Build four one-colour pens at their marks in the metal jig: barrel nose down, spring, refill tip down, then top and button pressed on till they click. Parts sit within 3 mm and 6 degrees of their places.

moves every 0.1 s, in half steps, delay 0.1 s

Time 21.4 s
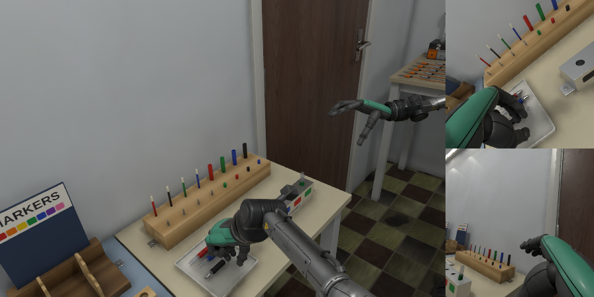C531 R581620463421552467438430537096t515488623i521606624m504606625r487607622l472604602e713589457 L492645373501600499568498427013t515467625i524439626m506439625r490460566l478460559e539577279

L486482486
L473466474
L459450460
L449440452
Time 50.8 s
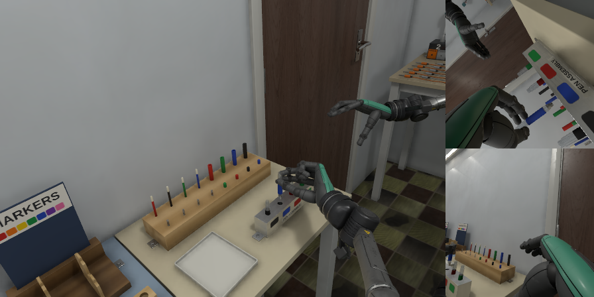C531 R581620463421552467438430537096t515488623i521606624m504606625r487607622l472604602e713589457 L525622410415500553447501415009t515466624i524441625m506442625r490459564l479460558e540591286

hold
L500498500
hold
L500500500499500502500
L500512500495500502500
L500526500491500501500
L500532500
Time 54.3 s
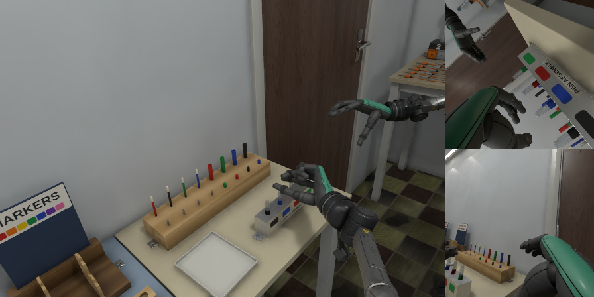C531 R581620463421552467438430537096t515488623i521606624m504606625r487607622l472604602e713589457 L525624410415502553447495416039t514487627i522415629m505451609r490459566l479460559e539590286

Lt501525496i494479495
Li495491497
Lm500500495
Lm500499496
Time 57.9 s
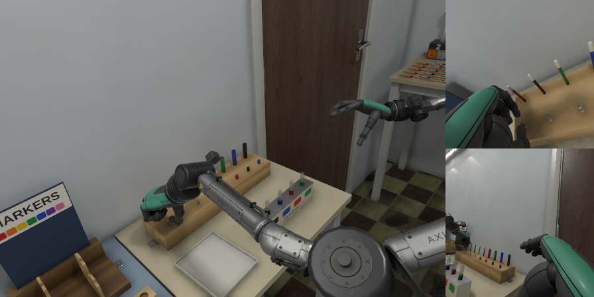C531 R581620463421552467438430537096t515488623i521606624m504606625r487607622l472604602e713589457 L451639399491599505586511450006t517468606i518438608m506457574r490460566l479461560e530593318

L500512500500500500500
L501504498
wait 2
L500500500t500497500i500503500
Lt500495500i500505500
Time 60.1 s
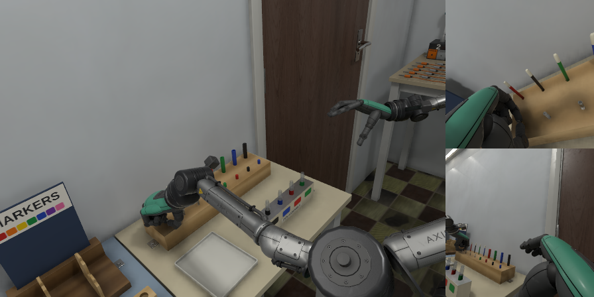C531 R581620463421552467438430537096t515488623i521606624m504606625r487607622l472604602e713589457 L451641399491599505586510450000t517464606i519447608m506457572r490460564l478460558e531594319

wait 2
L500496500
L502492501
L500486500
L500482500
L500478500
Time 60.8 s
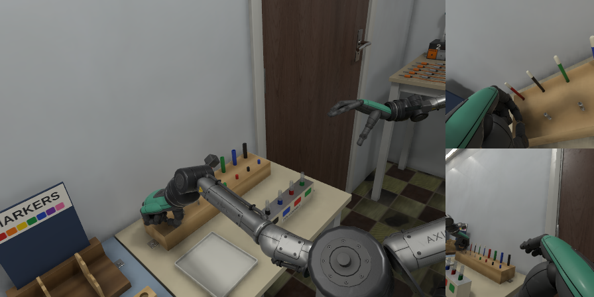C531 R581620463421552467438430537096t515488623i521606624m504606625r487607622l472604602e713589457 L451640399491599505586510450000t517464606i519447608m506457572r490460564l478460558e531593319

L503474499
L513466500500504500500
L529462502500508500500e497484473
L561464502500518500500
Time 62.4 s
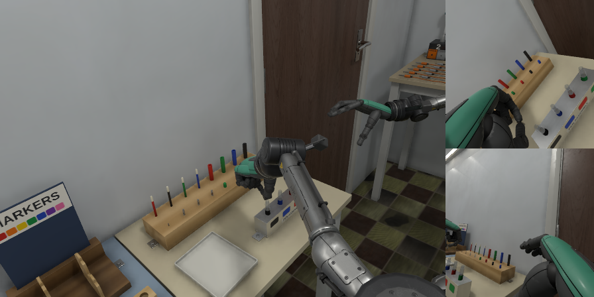C531 R582620463421552467438430537096t515488623i521606624m504606625r487607622l472604602e713589457 L511627403497600508538509408000t517464606i519447608m506457572r490460564l478460558e534585293

hold
L500502500500500500500
hold
hold
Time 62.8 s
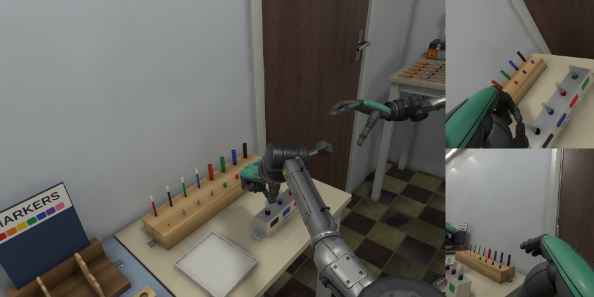C531 R581620463421552467438430537096t515488623i521606624m504606625r487607622l472604602e713589457 L513629403498600508536509407000t517464606i519447608m506457572r490460564l478460558e534586292

L502504501
L502508501
L500510500
L500510500
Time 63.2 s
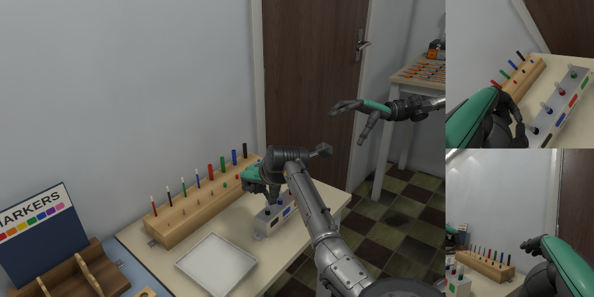C531 R581620463421552467438430537096t515488623i521606624m504606625r487607622l472604602e713589457 L513631403498600508536508407000t517464606i519447608m506457572r490460564l478460558e534586293

L500510500
L500508500
hold
hold
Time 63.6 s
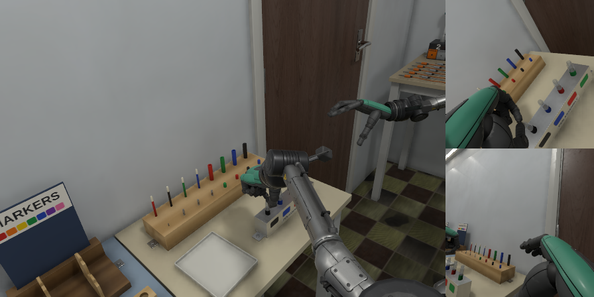C531 R581620463421552467438430537096t515488623i521606624m504606625r487607622l472604602e713589457 L513633403498600508536508407000t517464606i519447608m506457572r490460564l478460558e535587293

hold
L500500500t500499500
L500502500t500499500i500501500
Lt500501500i500499500
L500498500t500502500i500498500
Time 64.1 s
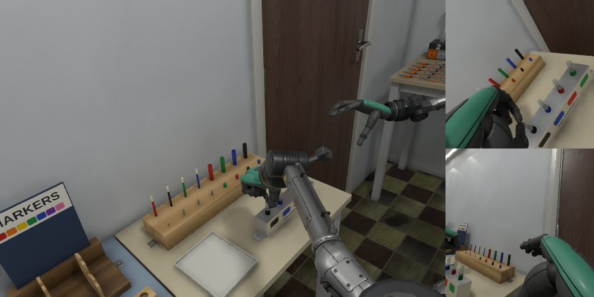C531 R581620463421552467438430537096t515488623i521606624m504606625r487607622l472604602e713589457 L513633403498600508536508407000t517464606i519447608m506457572r490460564l478460558e535587293

Lt500503500i500497500
L500494500t500503500i499497500
L500480500t500504500i499493500m500500501r500500501l500500501
L494466500498498499500t500501500m500500502r500500502
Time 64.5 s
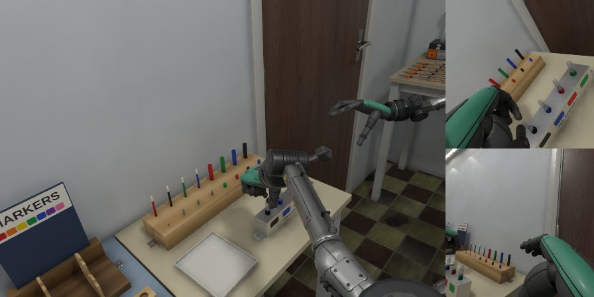C531 R581620463421552467438430537096t515488623i521606624m504606625r487607622l472604602e713589457 L513632403498600508536508407002t517468606i518443608m506457572r490460564l478460558e535587293

L471466503500490500500e492490510
L447478507500480500500l501500501e490494516
L423494507500470500500e493508525
L408506508502466501500l500501501
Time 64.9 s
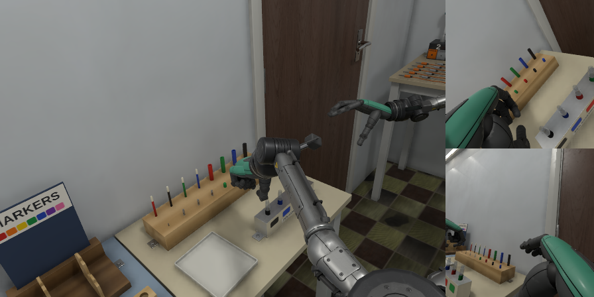C531 R582620463421552467438430537096t515488623i521606624m504606625r487607622l472604602e713589457 L505626404497600508545508411006t517468606i518438608m506457574r490460565l479460559e533585295

L404512509501464503500
L403514510501464504500
L403516510501464504500
L404518509501464503500
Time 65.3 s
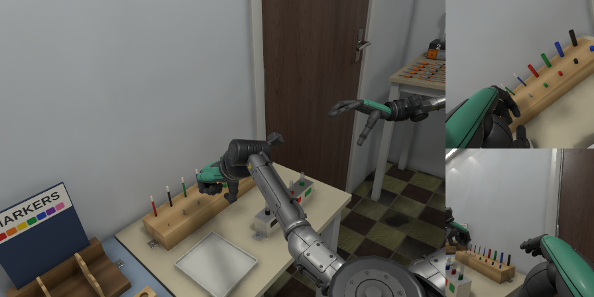C531 R581620463421552467438430537096t515488623i521606624m504606625r487607622l472604602e713589456 L482629406494600507569509428006t517468606i518438608m506457574r490460566l478461560e532591306

L404522509501464503500
L408526508501466504500
L428534506501472504500
L451540506501480503500
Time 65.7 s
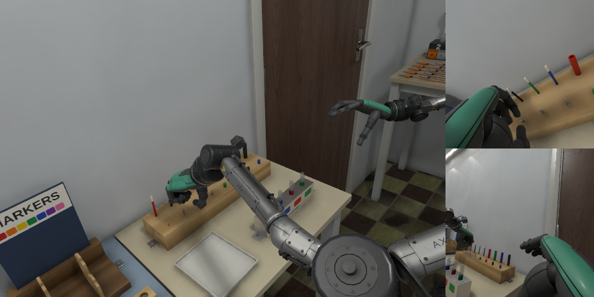C531 R581620463421552467438430537096t515488623i521606624m504606625r487607622l472604602e713589456 L465634407492599506583510445006t517468606i518438608m506457574r490460566l478461560e531593315

L476538502499490502500
L494532500
L501518498
L500506500
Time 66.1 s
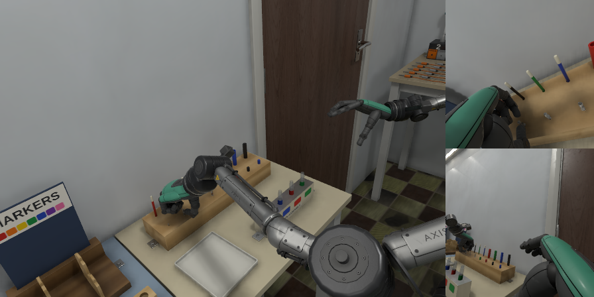C531 R581620463421552467438430537096t515488623i521606624m504606625r487607622l472604602e713589456 L460642408491599505586510450006t517468606i518438608m506457574r490460566l478461560e532596321

hold
hold
Lt500497500i500503500
Lt500495500i500505500
Li500505500
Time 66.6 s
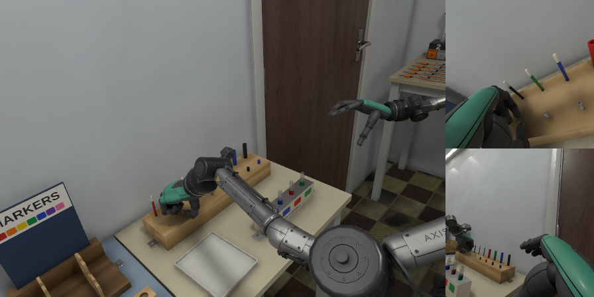C531 R581620463421552467438430537096t515488623i521606624m504606625r487607622l472604602e713589456 L460642408491599505586511450003t517467606i518439608m506457574r490460566l478461560e532596322

Li501505500
Li501505500
Lt501499500i501505500
Lt501502499i500501499
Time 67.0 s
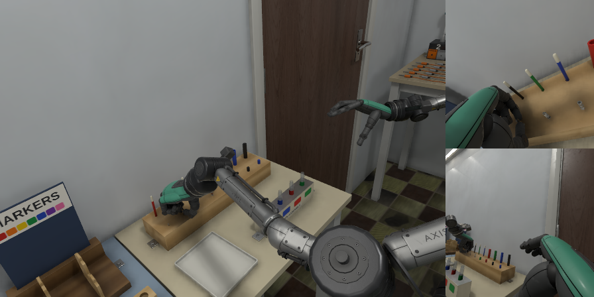C531 R581620463421552467438430537096t515488623i521606624m504606625r487607622l472604602e713589456 L460642408491599505586511450000t517463607i519445609m506457574r490460566l478461560e532596322

Lm500500499r500500499l501499499
Lt500499499i500501499l501499498
Li500502500m500500498r500500498
hold
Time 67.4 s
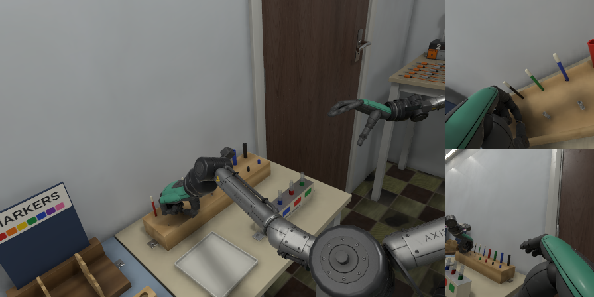C531 R581620463421552467438430537096t515488623i521606624m504606625r487607622l472604602e713589456 L460642408491599505586511450000t518465606i519446608m506457573r490460565l479460558e532596322

hold
Li500501499
hold
hold
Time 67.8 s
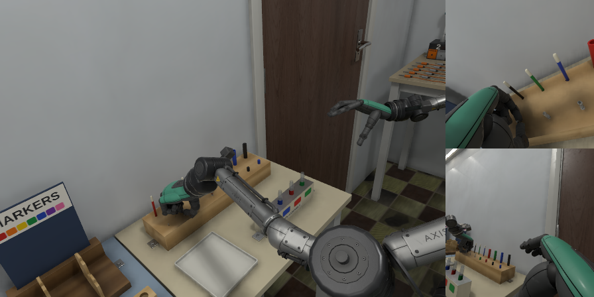C531 R581620463421552467438430537096t515488623i521606624m504606625r487607622l472604602e713589456 L460642408491599505586511450000t518464606i519447608m506457572r490460564l479460558e532596322

L501496498
L501490498
L500486500
L500482500
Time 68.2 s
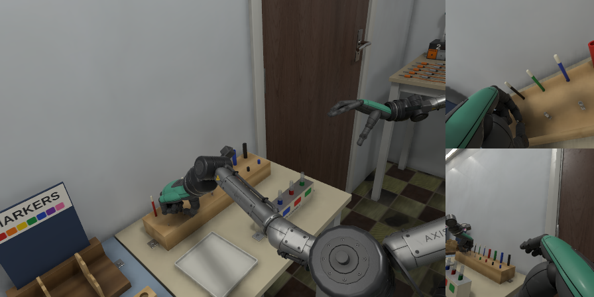C531 R581620463421552467438430537096t515488623i521606624m504606625r487607622l472604602e713589456 L460640408491599505586511450000t518464606i519447608m506457572r490460564l479460558e532595321

L500478500
L503474499
L513468500500504500500
L529462502500508500500
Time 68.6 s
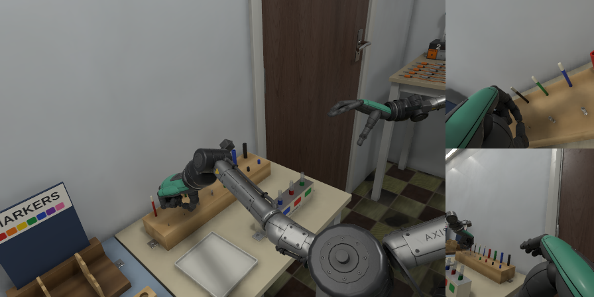C531 R581620463421552467438430537096t515488623i521606624m504606625r487607622l472604602e713589456 L460636408491599505586511450000t518464606i519447608m506457572r490460564l479460558e531594321

L560464504500518500500e495488460
L588470503500528500500
L605480503498534499500
L609484504498534499500
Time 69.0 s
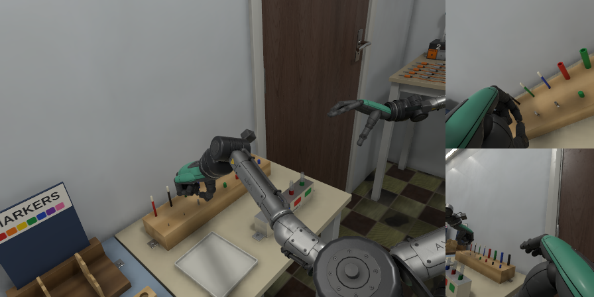C531 R581620463421552467438430537096t515488623i521606624m504606625r487607622l472604602e713589457 L475629409491599506577511437000t518464606i519447608m506457572r490460564l479460558e531592313

L611488505498534499500
L611488505499536497500
L610490507499536497500
L608490506500534500500
